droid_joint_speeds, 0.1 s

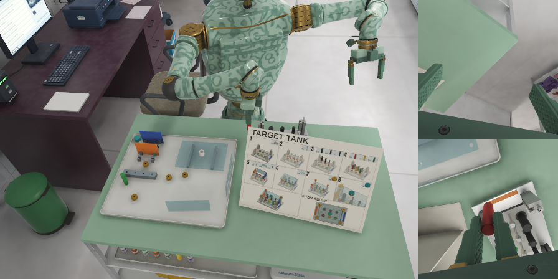R joints 92 28 -71 103 138 -136 61, 466 -108 183, 0 -1 -100, -90 44 0, 15. L joints 135 85 -110 127 119 -102 74, 428 378 231, 38 0 -92, 0 100 0, 110. Torso joints 307. Base. Camera 1342 -380 1056, -68 9 -73, 21 97 -8

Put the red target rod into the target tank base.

[0.07, -0.74, -0.05, -0.77, -0.11, -0.06, -0.04, 1.00, 0.00, 0.01, 0.00, 0.00, 0.00, 0.00, 0.00, 0.00, 0.001, 0.000, 0.000, 0.00]
